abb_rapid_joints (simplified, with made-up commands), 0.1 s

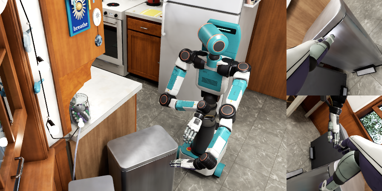R joints 38 11 -69 116 -20 -99 48, 462 53 720, 29 -22 -93, 95 20 25, 93, tips 15 -10 122, 21 103 119, 4 105 123, -13 105 119, -28 101 99. L joints 76 10 -92 13 -43 71 63, 670 123 634, 14 -11 -98, 18 98 -8, 26, tips 56 -103 74, 27 -140 92, 4 -150 97, -18 -141 92, -40 -121 80. Torso joints 274. Camera 1792 519 1969, -70 -44 -56, -54 84 2
T_ROB_R: MoveAbsJ [37.8,11.0,-68.7,116.0,-19.9,-99.4,48.2], v10, fine, tool0;
T_ROB_R: g_MoveTo 93.1;
T_ROB_R: Set_thumb [15.2,-10.0,122.2];
T_ROB_R: Set_index [21.4,103.4,119.1];
T_ROB_R: Set_middle [4.1,105.1,122.7];
T_ROB_R: Set_ring [-12.8,105.2,119.4];
T_ROB_R: Set_little [-27.9,101.0,98.7];
T_ROB_L: MoveAbsJ [76.5,10.4,-92.5,12.8,-43.1,71.4,63.0], v10, fine, tool0;
T_ROB_L: g_MoveTo 26.3;
T_ROB_L: Set_thumb [55.9,-103.5,74.4];
T_ROB_L: Set_index [26.7,-140.1,92.1];
T_ROB_L: Set_middle [4.3,-149.5,97.3];
T_ROB_L: Set_ring [-17.7,-141.2,92.3];
T_ROB_L: Set_little [-40.0,-121.1,80.0];
Set_torso [273.5];

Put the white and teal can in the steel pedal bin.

Stop;
